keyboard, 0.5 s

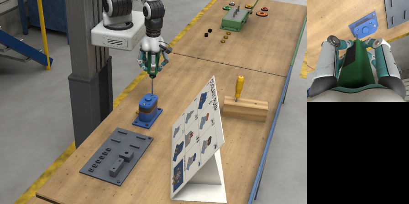R 13 789 1477, -1 100 0, -97 -1 23, 37, tips 0 -32 145, 27 -9 146, 15 19 145, -13 20 144, -24 -7 145. Base. Camera 1020, 1 55 84, 100 -3 0

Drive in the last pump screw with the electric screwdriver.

> d1 r5 s2 x15 ring -2 0 1 little 1 -1 0
